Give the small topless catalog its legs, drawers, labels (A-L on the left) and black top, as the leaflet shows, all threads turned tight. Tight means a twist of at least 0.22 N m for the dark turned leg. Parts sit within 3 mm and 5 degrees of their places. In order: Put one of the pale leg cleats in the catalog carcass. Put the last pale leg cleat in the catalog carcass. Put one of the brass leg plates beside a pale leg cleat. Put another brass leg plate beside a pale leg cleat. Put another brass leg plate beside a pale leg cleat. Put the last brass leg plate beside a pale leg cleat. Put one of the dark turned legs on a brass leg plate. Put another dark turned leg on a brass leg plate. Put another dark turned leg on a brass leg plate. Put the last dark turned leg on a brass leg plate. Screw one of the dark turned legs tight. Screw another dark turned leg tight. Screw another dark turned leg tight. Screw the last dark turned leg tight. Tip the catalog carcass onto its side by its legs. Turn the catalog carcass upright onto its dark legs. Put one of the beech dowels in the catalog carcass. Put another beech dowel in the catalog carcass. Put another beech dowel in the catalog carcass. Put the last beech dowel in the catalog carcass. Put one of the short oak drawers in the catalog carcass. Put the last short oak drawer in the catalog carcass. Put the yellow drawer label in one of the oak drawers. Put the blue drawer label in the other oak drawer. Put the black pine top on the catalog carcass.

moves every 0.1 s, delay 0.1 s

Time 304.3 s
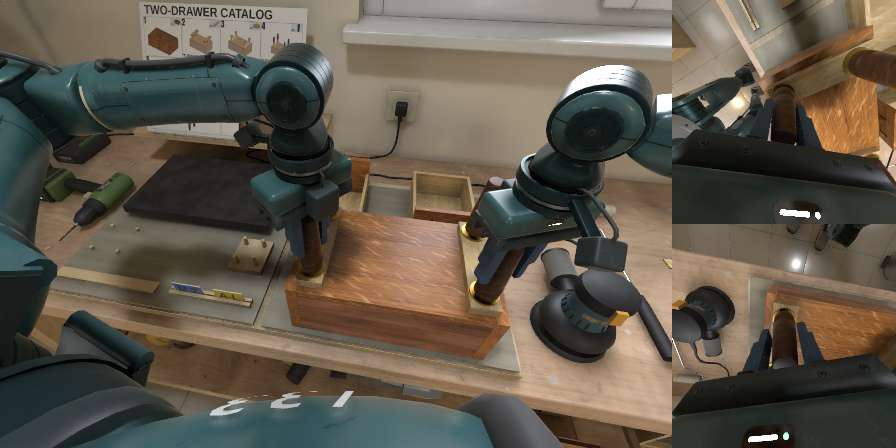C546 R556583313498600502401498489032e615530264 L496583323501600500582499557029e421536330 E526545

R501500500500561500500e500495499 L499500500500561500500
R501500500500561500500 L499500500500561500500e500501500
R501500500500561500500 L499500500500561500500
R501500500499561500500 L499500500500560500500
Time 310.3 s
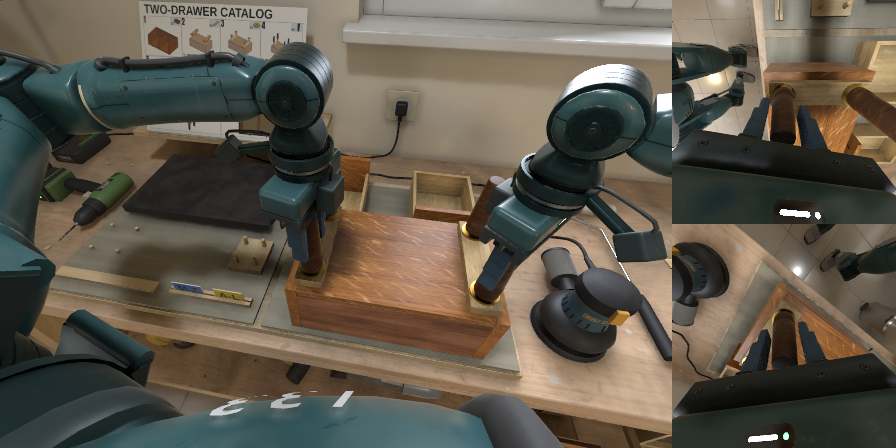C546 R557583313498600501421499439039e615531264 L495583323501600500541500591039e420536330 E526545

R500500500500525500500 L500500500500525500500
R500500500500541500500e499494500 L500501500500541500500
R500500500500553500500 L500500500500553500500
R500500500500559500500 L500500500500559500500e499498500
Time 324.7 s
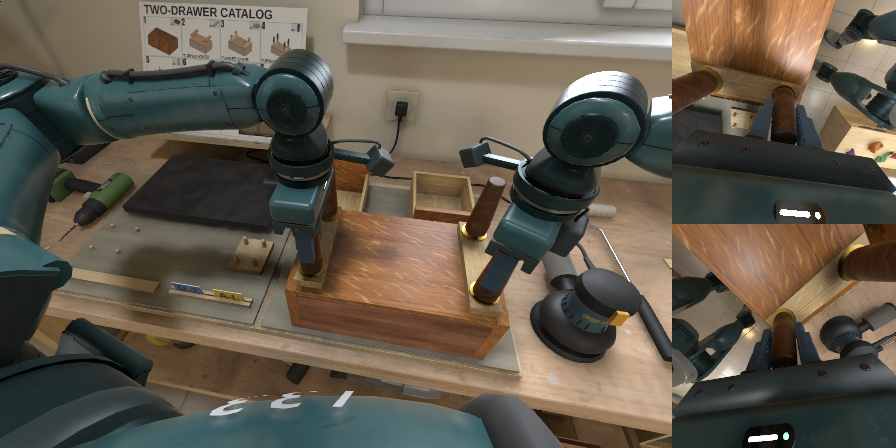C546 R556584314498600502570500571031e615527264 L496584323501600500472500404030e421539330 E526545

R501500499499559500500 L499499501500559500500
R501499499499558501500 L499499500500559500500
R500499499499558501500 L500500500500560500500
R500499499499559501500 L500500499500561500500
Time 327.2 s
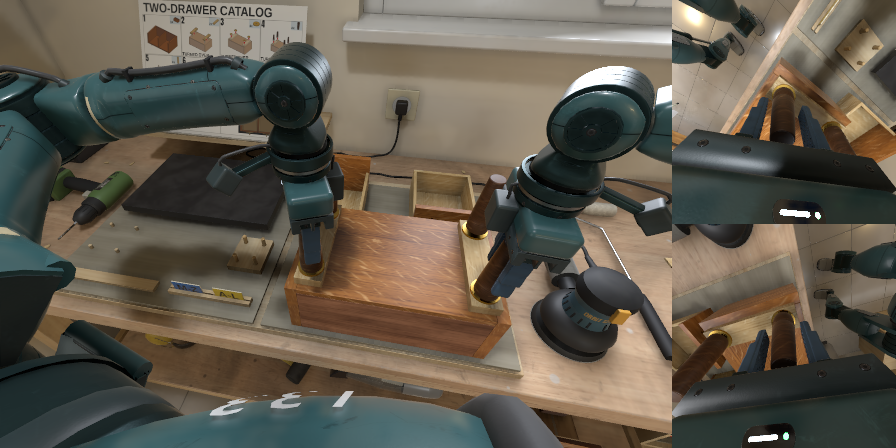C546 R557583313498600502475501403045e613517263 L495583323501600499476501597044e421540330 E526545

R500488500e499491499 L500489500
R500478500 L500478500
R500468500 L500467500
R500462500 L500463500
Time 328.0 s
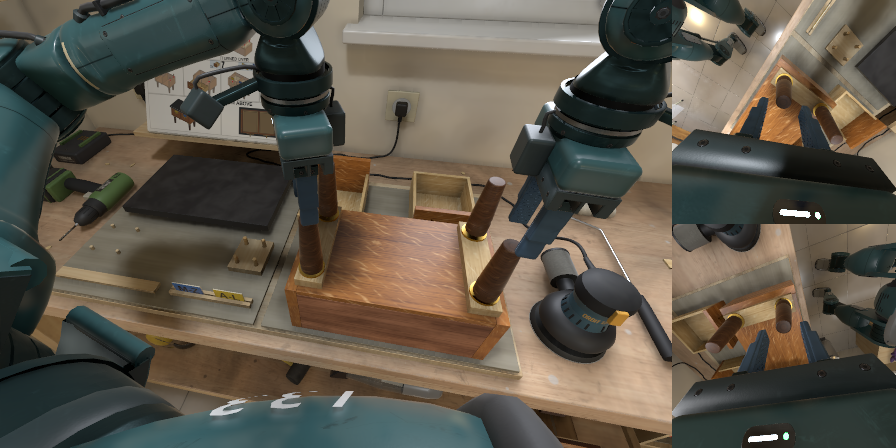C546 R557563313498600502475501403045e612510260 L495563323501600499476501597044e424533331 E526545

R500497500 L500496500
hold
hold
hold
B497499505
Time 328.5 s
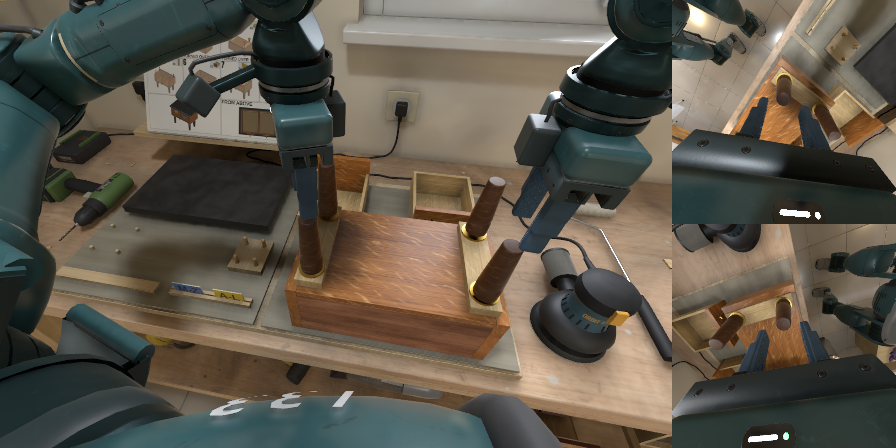C546 R556562313498600502475501403045e611509260 L495562323501600499476501597044e424532331 E526545

B489495518
B478489536
B469483552
L499499497501500500500 B464480560
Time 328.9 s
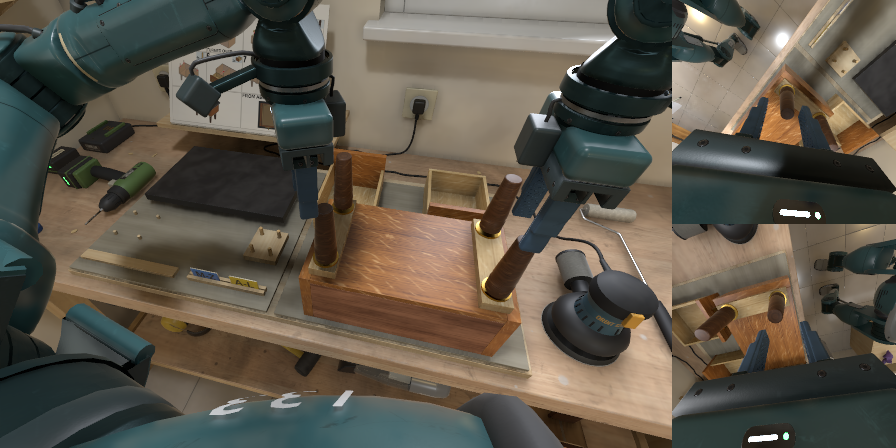C546 R557562313498600501475501403045e612509259 L495562323501600499476501597044e426532334 E526545

B465480561
B469483553
B477487539
B488494520
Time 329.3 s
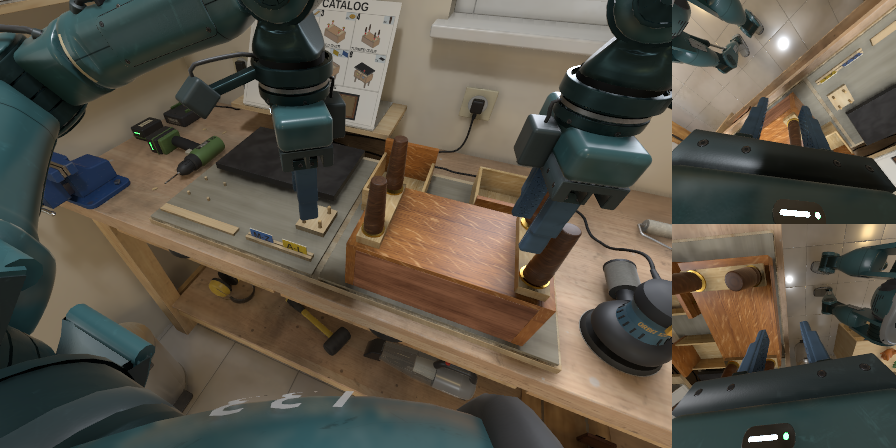C545 R557562313498600502475501403045e612509260 L495562323501600500476500597044e426532334 E526545

hold
R501501503
hold
hold
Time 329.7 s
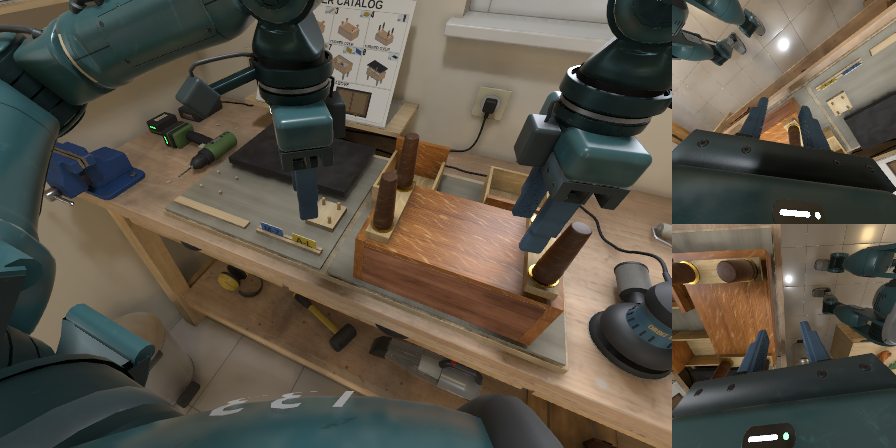C546 R557562313498600502475501403045e611509259 L495562323501600500476501597044e424532331 E526545

hold
hold
hold
E495500
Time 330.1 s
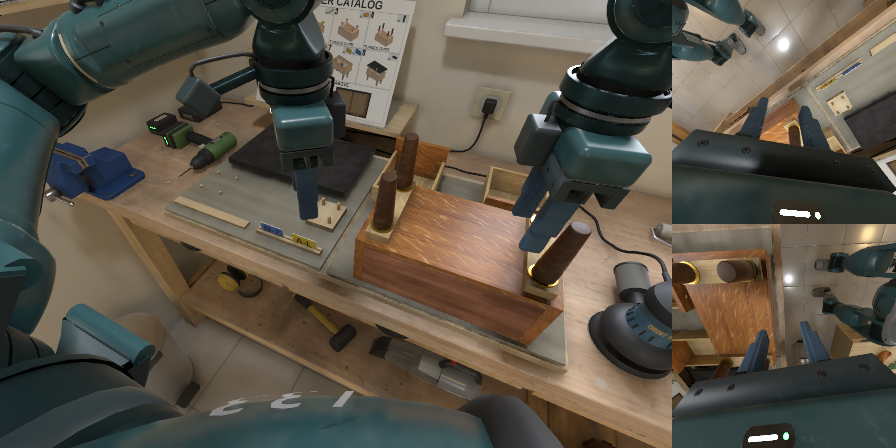C546 R557562313498600502475501403045e611509260 L495562323501600500476501597044e424532331 E526545

E477500
E451500
E432500
E433500
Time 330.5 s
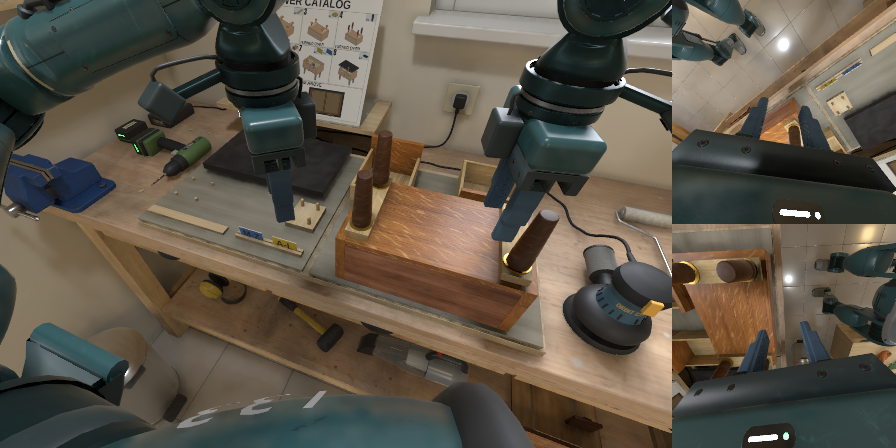C546 R547562319498600501486501401045e607509272 L485562321501600500465501594044e413532321 E519545

E454500
hold
hold
hold
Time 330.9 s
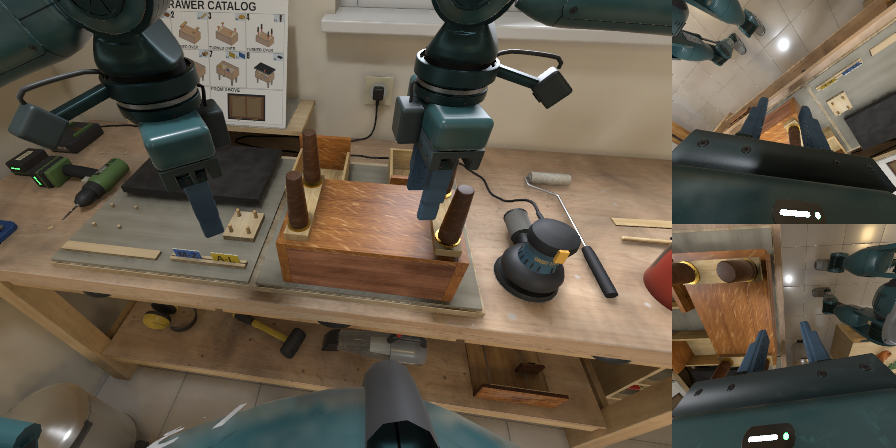C546 R529562325497600501506501400045e597509291 L468562315501600500447501585044e397532302 E508545

hold
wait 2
R501500501500496500500 L501500502500495500500
R501500503500492500500 L501500504500489500500e500493499
R502500505500487500500 L503499507500479500500e500489499
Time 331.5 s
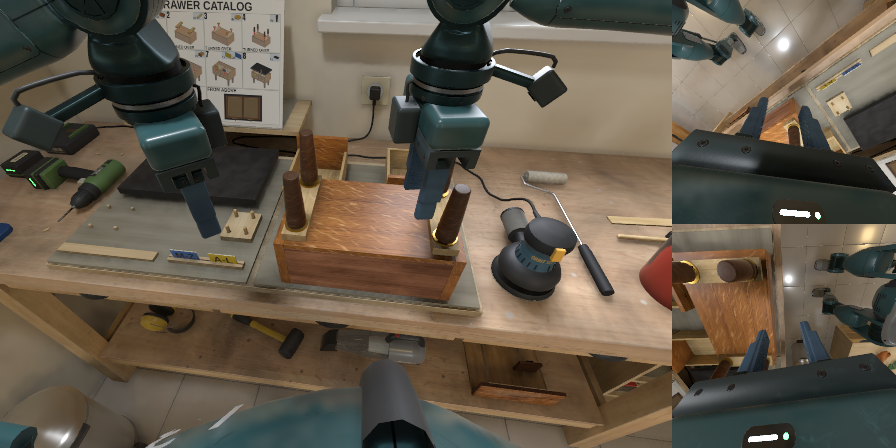C546 R528562325497600501508501400045e597509292 L467562316501600500445501583044e397532301 E508545

R503500506500482500500 L504499510500469500500e503490501
R505499508500473500500 L506499514500458500500e506493504
R506499511500464500500 L507499517500450500500e507493505
R507499513500458500500 L507499518500446500500e509494506
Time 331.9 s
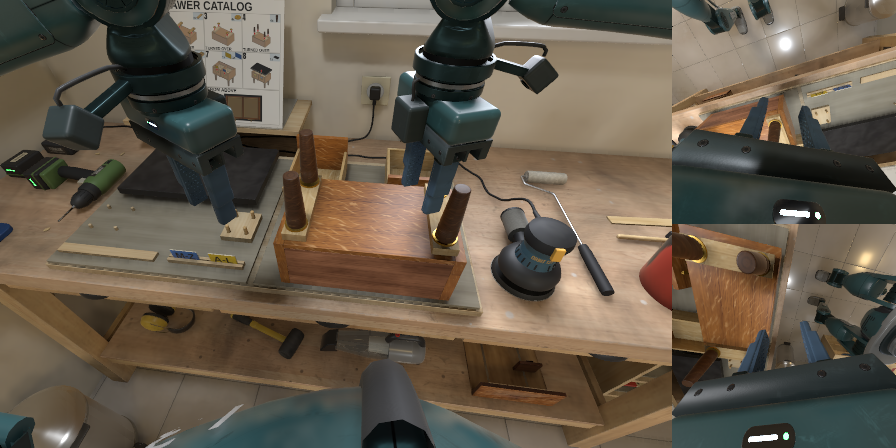C546 R530561328498600501535501406045e597511293 L469562320501600500415501552044e399528302 E508545

R507499514501456500500 L507499518500445500500e510493506
R508499514501456500500 L507499518500445500500e510493506
R508499514500456500500 L507498518501446500500e510494506
R508499514500456500500 L507498518501446500500e510495506
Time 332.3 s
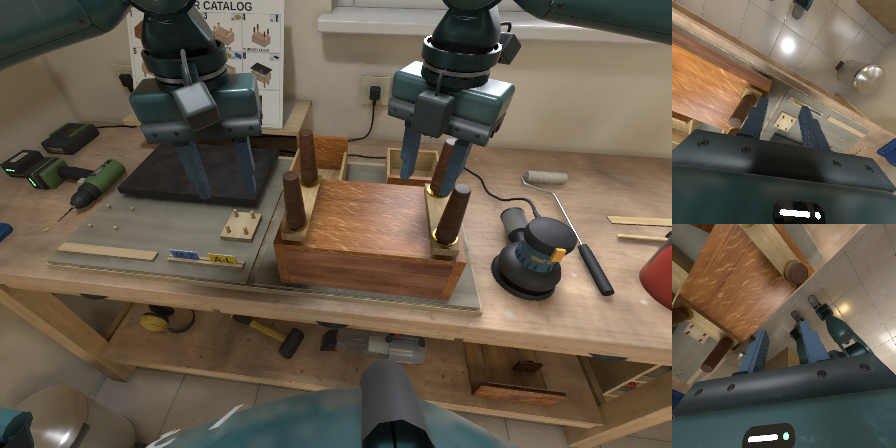C546 R532561333498600501579502438045e598514294 L472561326501600500401501485044e402525304 E508545

R507499514501455500500 L507499519500445500500e511493506
R507498514501455499500 L507499519500445500500e510492505
R507498514500456499500 L508499518500445500500e511492505
R507499514500456500500 L507499517500445500500
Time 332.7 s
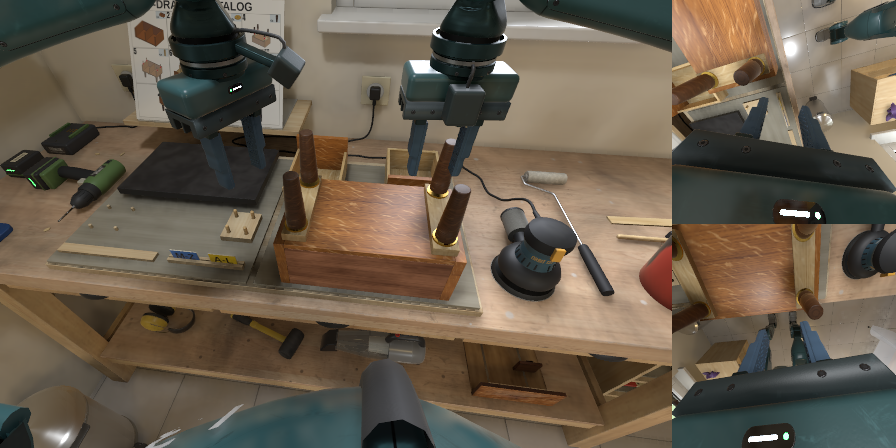C546 R536561339498600501600502499045e597517295 L475561335501600500442501418044e407522307 E508545

R508499514500456500500 L507498518500445500500
R508499514501456500500e498502502 L507498518500446500500
R507499514500455500500e497501502 L507499518501446500500
R507499514500455500500e495501503 L507499518501445500500
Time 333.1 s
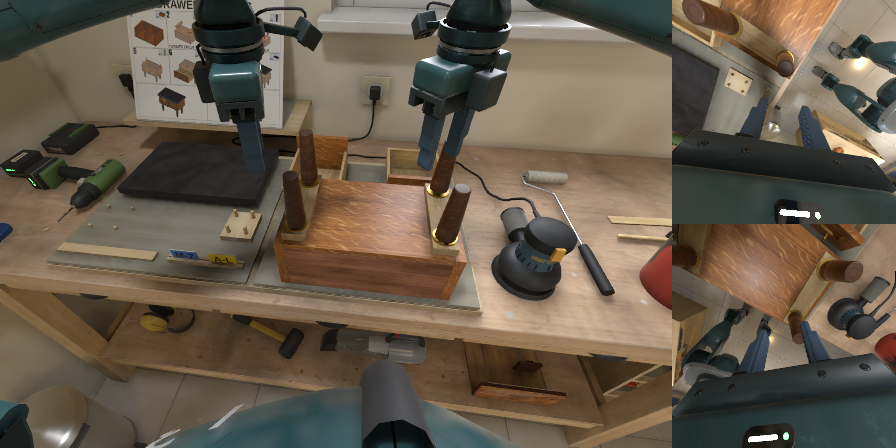C546 R540560346498600502576500565045e596519296 L478560343501600500528500404044e412520309 E508545

R507499514500456500500 L507499518500445500500
R508499514501456499500 L507499518500445500500e515493505
R507499514501455500500 L508498518500445500500e515492504
R507498514501455500500 L507498518500446500500e515493504
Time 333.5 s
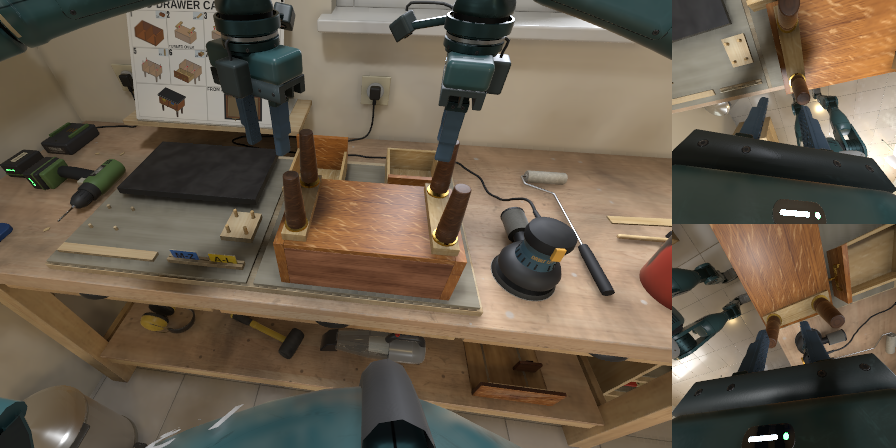C546 R542559351498600501528499596045e594520298 L481560350500600500584500445044e418517311 E508545

R507499514500456500500 L507499518500446500500e515495504
R507499514500456499500 L507499518500445500500e516495504
R508499513500456499500 L507499518500445500500e517495504
R508498513500455500500 L508498518501446500500e517496504
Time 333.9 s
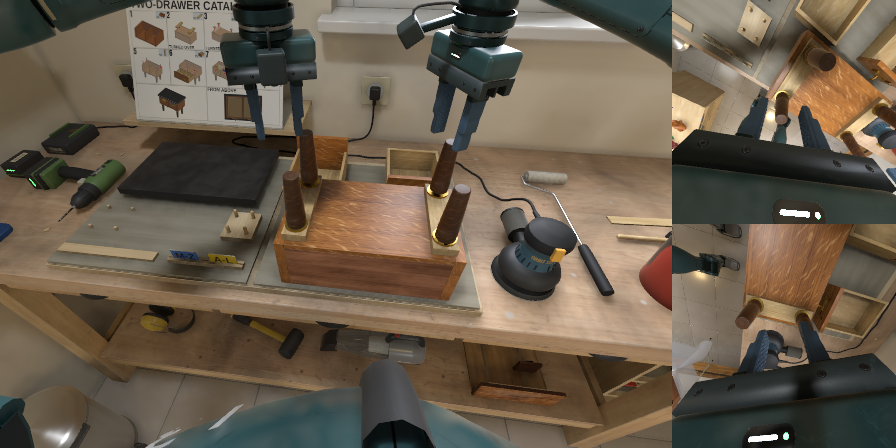C546 R546559358499600502457498590045e591521299 L484559359500600499595500532044e425514313 E508545

R507499514500455500500 L508499518501446500500e518497504
R507500514501456500500 L507499518500445500500e519497503
R507501514501456500500 L507499518500445500500e520497503
R508503514500457500500 L507501518500445500500e520499503
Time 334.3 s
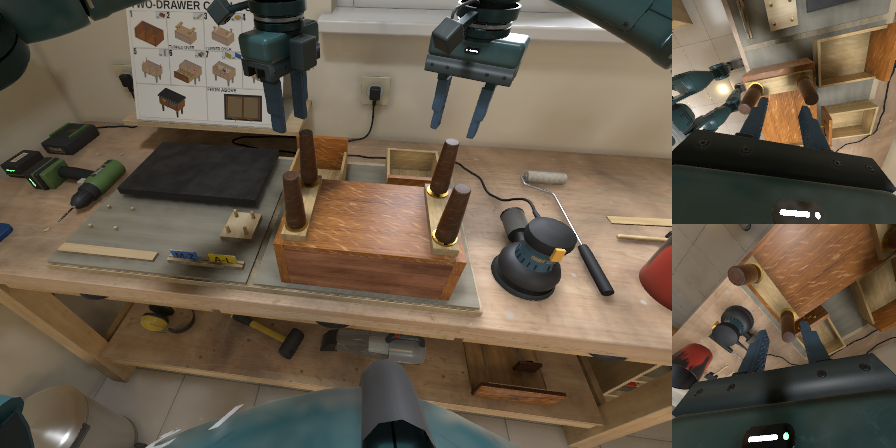C546 R549559364499600502411498546045e588522300 L487559366501600499543500591044e433513315 E508545

R507506513500459500500 L507504518500447500500e521501503
R505510510500467500500 L506509516500453500500
R504512507501476500500 L505512513501462500500
R502510504501487500500 L504511507501477500500
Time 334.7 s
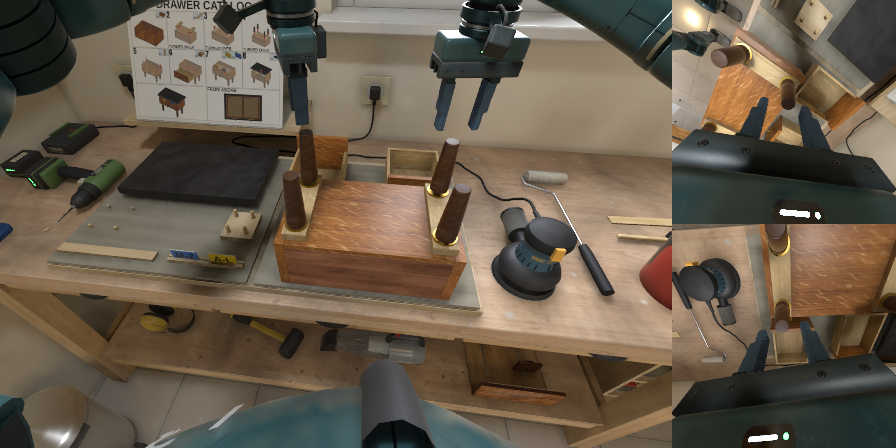C546 R552561369498600501400499490045e584523302 L490560374501600499468502595044e442513317 E508545

R501505501500495500500 L501508503500490500500
R500502500
L500502500
hold
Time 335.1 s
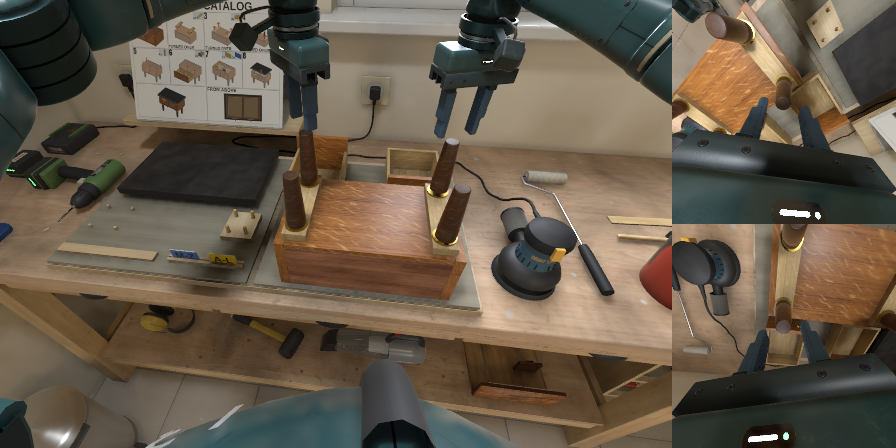C546 R553564370498600502402499478045e584525302 L491564376502600499448502586044e444515318 E508545

L500501500
hold
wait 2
R500510500 L501510500
R500520500 L501520500
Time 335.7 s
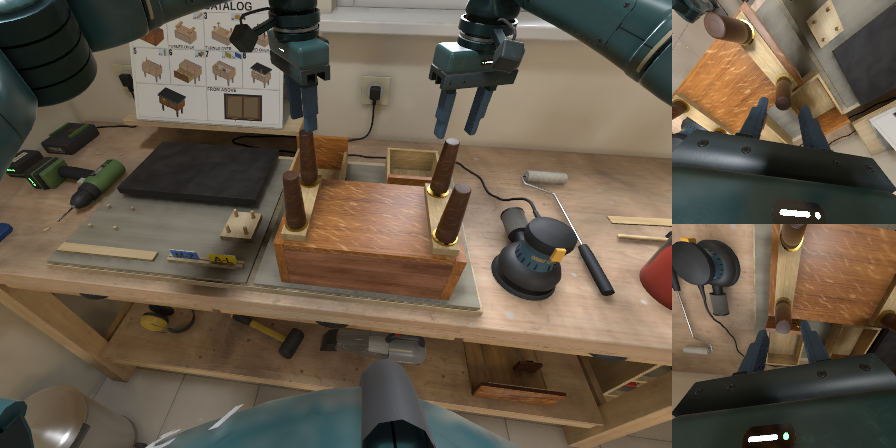C546 R553564370498600502402499478045e584525302 L491564376502600499449501586044e443515318 E508545

R500527500 L501527500
R501527500 L501528501
R501526500 L501527500501500501500
R500524500e503508500 L501524500e499507502
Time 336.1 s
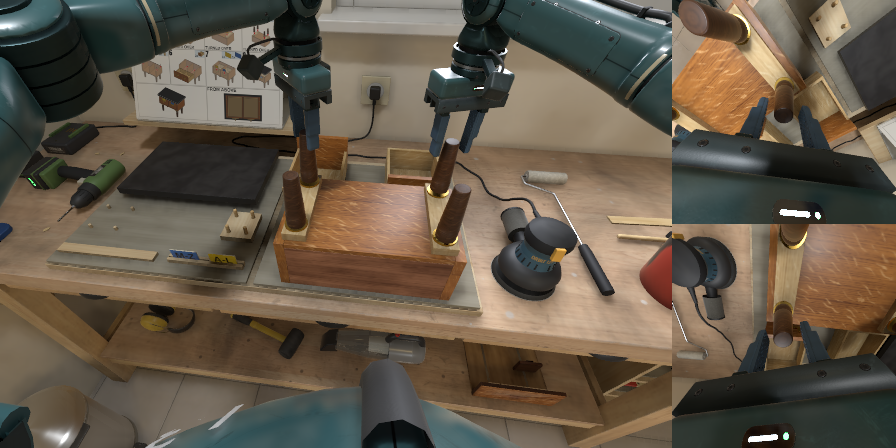C546 R553574370498600502402499478045e586530302 L492574376502600499449501586044e442520319 E508545

R499518500 L500518500
R500512500 L500513500
hold
R500502500 L500502500
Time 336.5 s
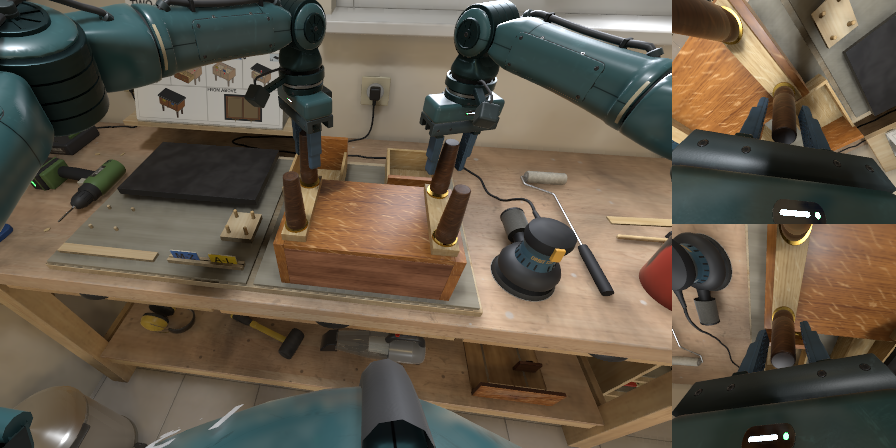C546 R553582370498600502402499478045e587533302 L492583376501600500449500586044e442523319 E508545

hold
hold
R500500500500511499460 L500499500500511500460
R500500500500524499460 L500499500500524500460
R500500500500540500460 L500500500499540500460
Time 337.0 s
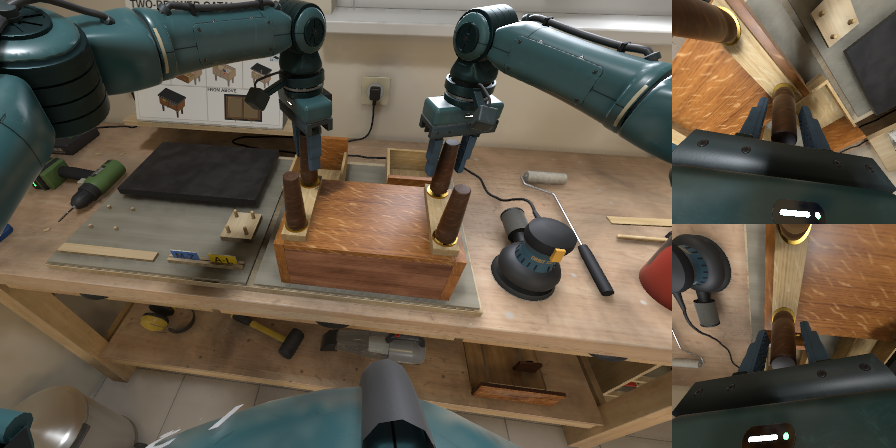C546 R553583370499600502401499484042e587534302 L492583376501600500454500589043e441524319 E508545

R500500500500553501467 L500501500499553500466e501502500
R499500500500559501500 L500501500500559499500
R499500500500560500500e499497500 L500501500500560499500
R499500500500560500500 L500501500500561500500
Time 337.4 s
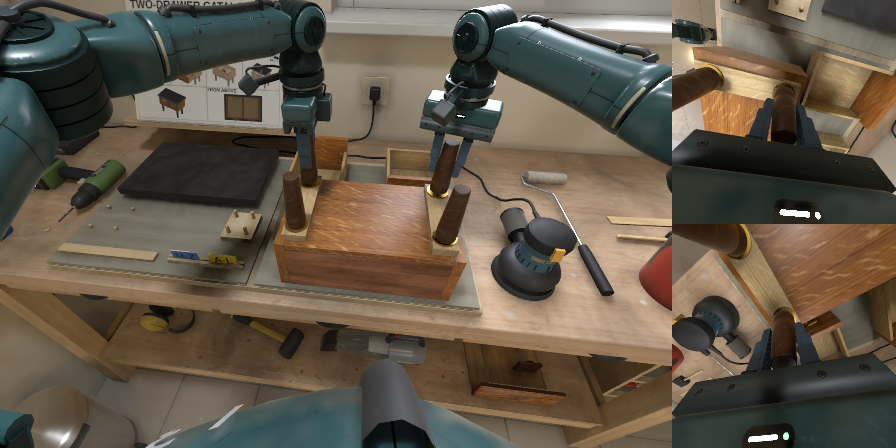C546 R553583370499600502414498552030e587534302 L492583376501600500522500598030e441525320 E508545

R499500500500560501500 L500501500500561500500e500502500
R499500500500561501500 L500501500500561500500
R499500500500561501500 L500501500500561500500
R499500500500560500500e500499500 L500501500500561500500e499503500
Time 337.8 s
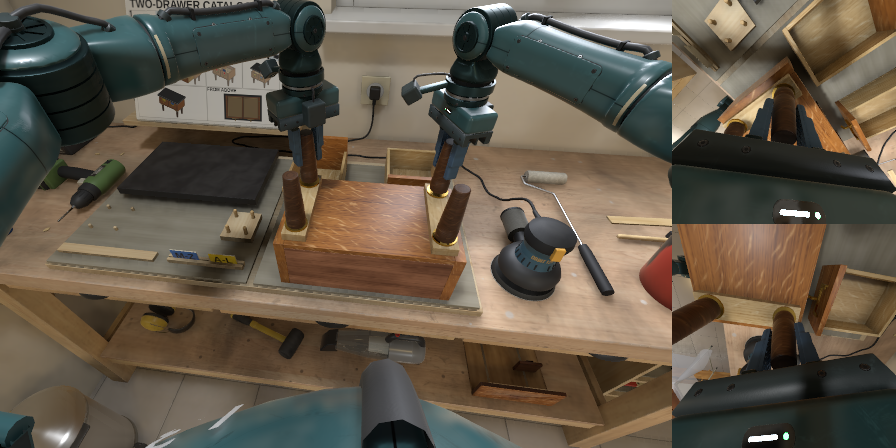C546 R553583370499600502486498599030e587534302 L492583376501600500590499544030e441526320 E508545

R499500500500560500500 L500501500500560500500
R499500500500560500500 L500501500499560500500
R499500500500561500500e500499500 L500501500499561500500e501502500
R499500500500561500500 L500501500500561500500
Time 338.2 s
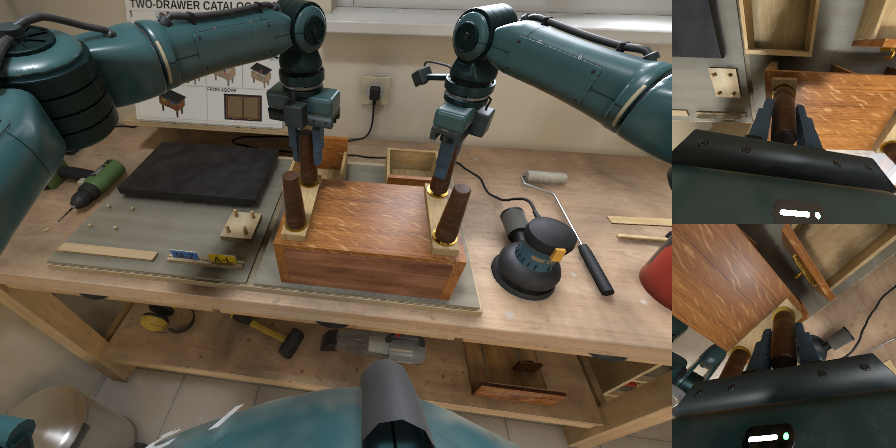C546 R553583370499600501567500574030e587534302 L492583376501600500591499459030e441528320 E508545

R499500501500560500500 L500501500500561500500
R499500501500560500500 L500501500500561500500e499502500
R499500501500561500500e500498499 L500501500500560499500
R499500501500561500500 L500501500499560500500
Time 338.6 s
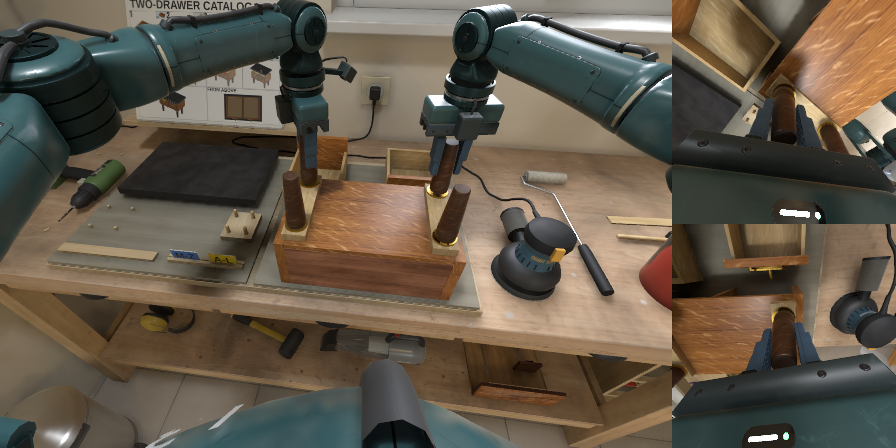C545 R553583370499600501600501495030e587534302 L492583376500600500525500403030e441528320 E508545

R500500501500560500500 L500501500500561500500
R500500501500560500500 L500501500500561500500e500501501
R500500500500561500500 L500501500499561500500
R500500500500561500500e500498501 L500501500499561500500
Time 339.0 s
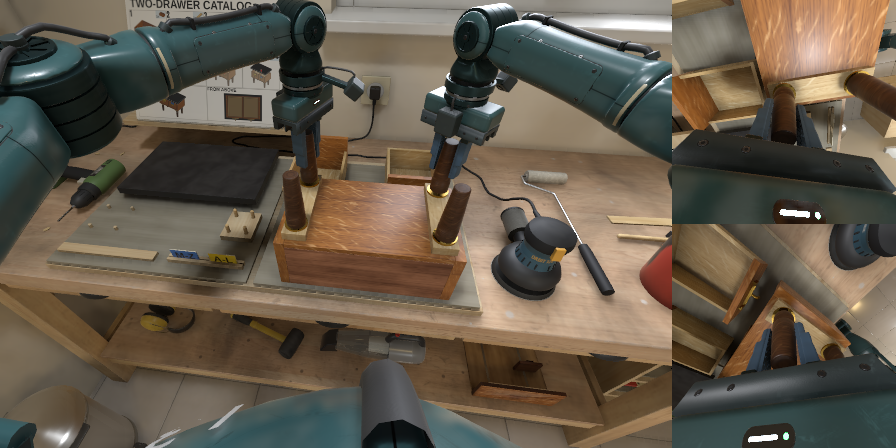C546 R553583370499600501559502419030e587534302 L492583376501600501441501419030e441529320 E508545

R500500500500560500500 L500501500499561500500
R500500500500560500500 L500501500500560500500e501501501
R500500500500559500500 L500501500500559500500
R500500500500551500500e500498500 L500501500500551500500
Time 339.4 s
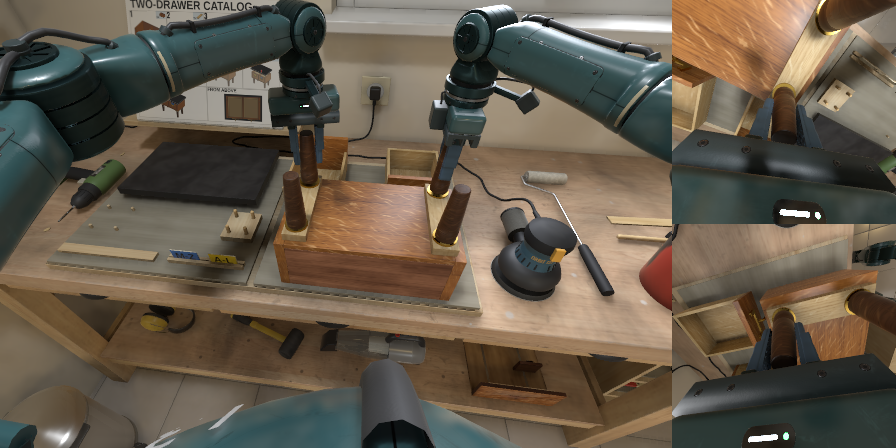C546 R553583370499600502475502403030e587534302 L492583376501600500400501495030e440530320 E508545

R500500500500539500500 L500501500500539500500
R500500500500522500500 L500501500500522500500
R500500500500508500500 L500501500500508500500
hold
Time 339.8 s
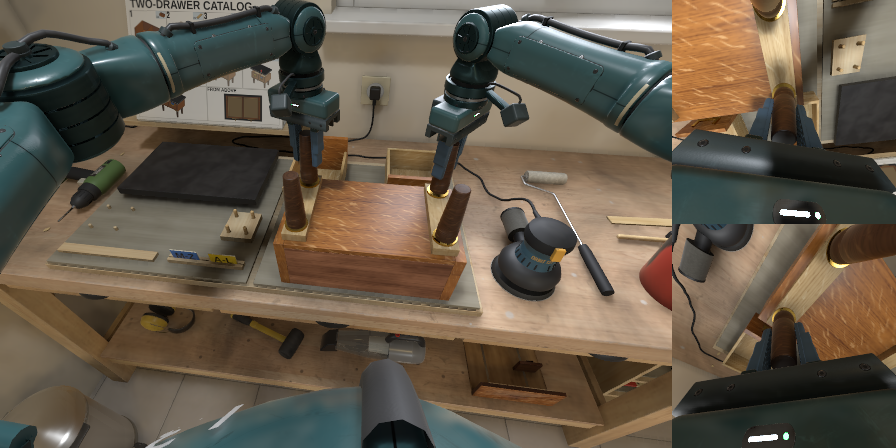C546 R553583370499600502427501432030e587533302 L492583376501600500413501550030e440531320 E508545

hold
R500500500500489500510 L500501500500489500510
R500500500500476500509 L500501500500476500509e499497499
R500500500500460500500 L500501500500459500500
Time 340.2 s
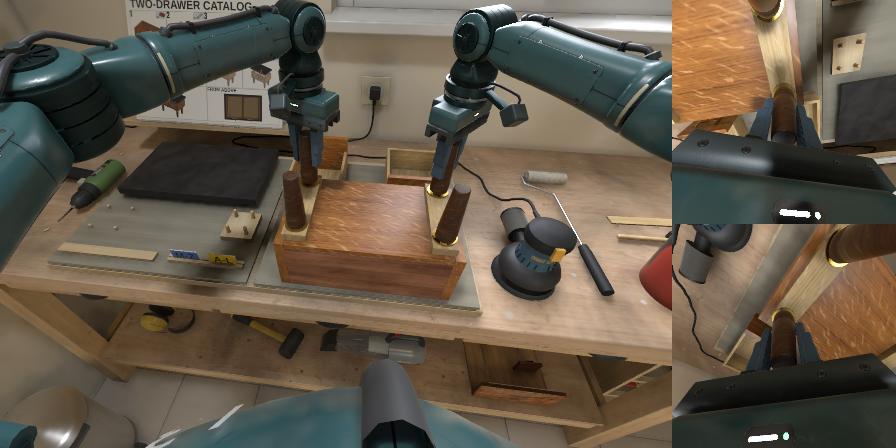C546 R553583370499600502430501429036e587533302 L492583376501600500411501547032e440531320 E508545

R500500500500447500500 L500500500500447500500
R500500500500441500500e500498500 L500500500500441500500e502498501
R500500500500440500500 L500500500500439500500
R500500500500439500500 L500499500500439500500
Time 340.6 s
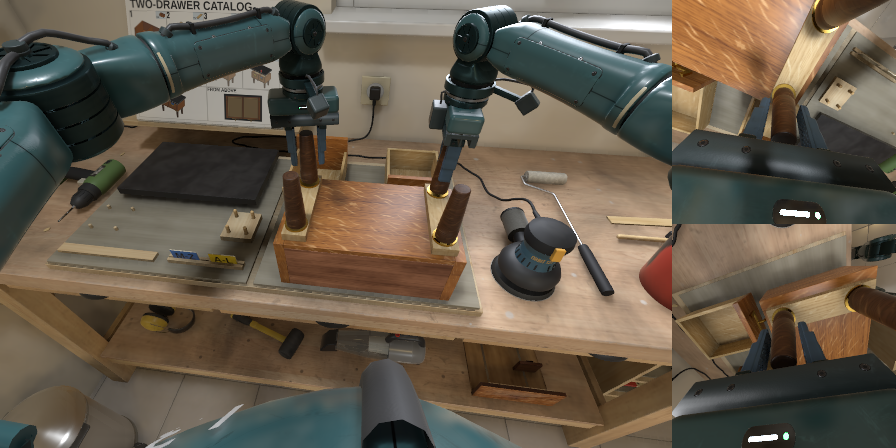C546 R553583370499600502482502402039e587534302 L492584376501600500401501489039e440530320 E508545

R500501500500439500500 L500500500500440500500e502497501
R500500500500439500500 L500500501500440500500
R500499500500440500500e500497499 L500499500500439500500
R500500500500440500500 L500500500500439500500
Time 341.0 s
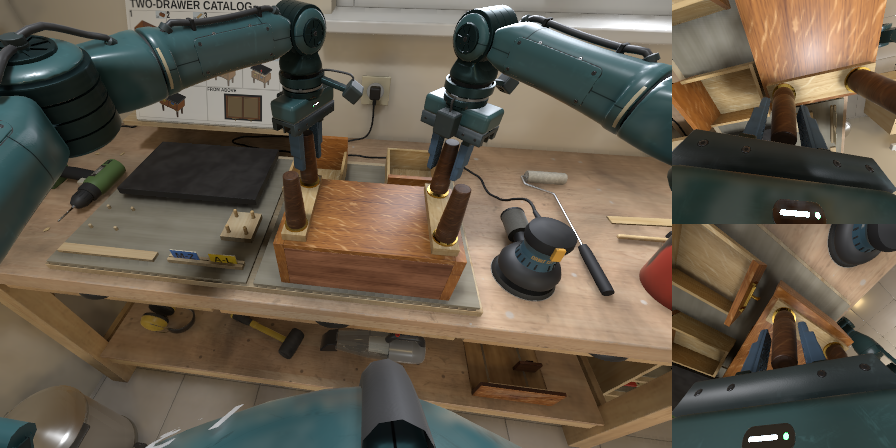C546 R553583370499600502565502424039e587534302 L492584376501600500446501416039e440529320 E508545

R500500500500439500500 L500500500500440501500e501497499
R500501500500439500500 L500500500500440500500
R500500500500440500500 L500500500500439500500e501496500
R500500500500440500500 L499501500500439500500
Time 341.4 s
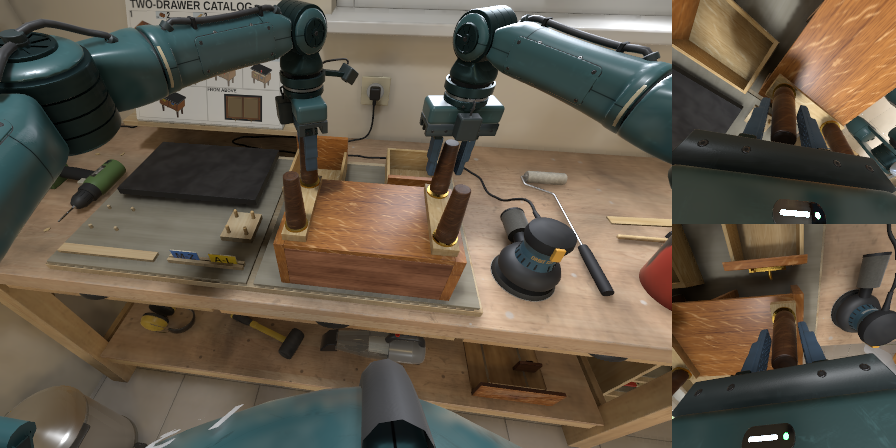C546 R553583370499600501599501513039e587534302 L492583376501600500541500409039e441529320 E508545

R500499500501439500500 L500500500500440500500
R500500500501439500500e501498500 L500499500500440500500e501497500
R500500500500439500500 L500500500500439500500
R500500500500440499500 L500500500500439500500e501494499
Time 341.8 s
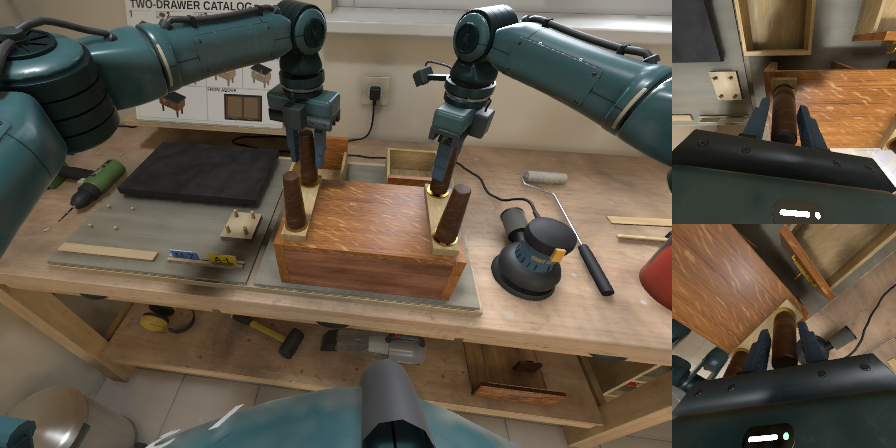C546 R553583370499600502552499585039e587534302 L492584376501600500597499475039e441528320 E508545

R500500500500440499500 L500500500500440500500
R500500500500439500500 L500499500500440500500
R500500500500439500500e501497499 L500500500500439500500
R500501500500440500500 L500500500500439500500
